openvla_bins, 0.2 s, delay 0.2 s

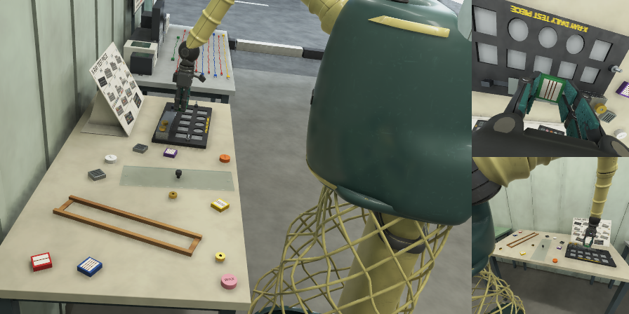R -234 -226 1852, -19 88 43, -8 42 -90, 43. Base. Camera 835, 13 -87 -48

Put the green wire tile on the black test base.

130 138 138 129 125 128 71 128 128 128
